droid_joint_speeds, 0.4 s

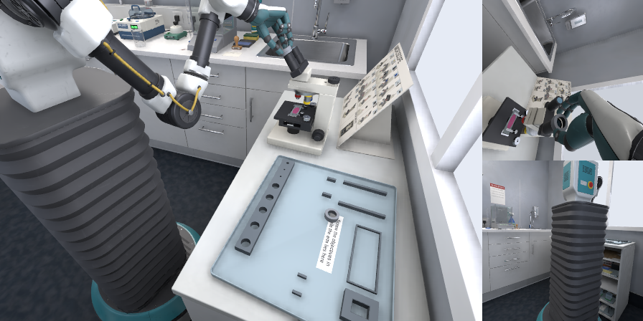R joints 26 9 118 -19 -92 -19, 498 -374 1155, 15 -57 -81, 98 0 18, 27, tips 15 28 124, 25 68 126, 6 71 124, -10 43 55, -22 42 51. Torso joints 448. Base. Camera -202 -741 1382, 60 47 -65, 59 -81 -3

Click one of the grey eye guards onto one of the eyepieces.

[-0.04, 0.04, -0.01, 0.03, 0.04, 0.04, 0.88, 0.000, 0.000, 0.000, 0.000, 0.000, 0.000, 0.000, 0.000, 0.000, 0.000, 0.000, 0.000, 0.000, 0.000, 0.000, 0.000, 0.000, 0.000, 0.000]
